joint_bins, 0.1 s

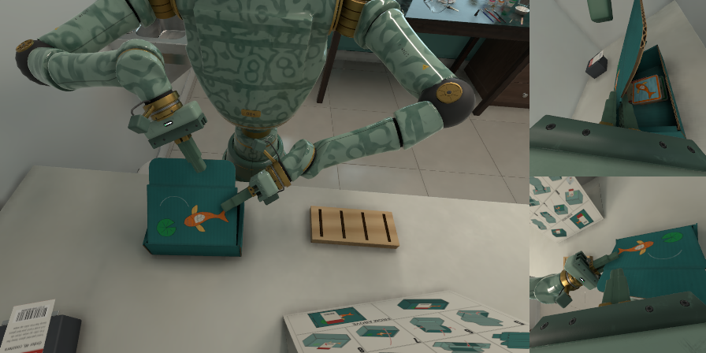R joints 75 43 -68 127 90 -86 94, 446 -68 229, 36 47 -81, 28 -88 -39, 0. L joints 90 35 -121 112 -26 -28 68, 480 -7 135, 48 -80 -37, -66 -6 -75, 7. Torso joints 346. Base. Camera 775 88 682, -58 -3 -82, -11 99 5

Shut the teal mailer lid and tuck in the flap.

128 125 126 127 126 128 130 1 128 128 128 128 128 128 128 3 128 128 128 128
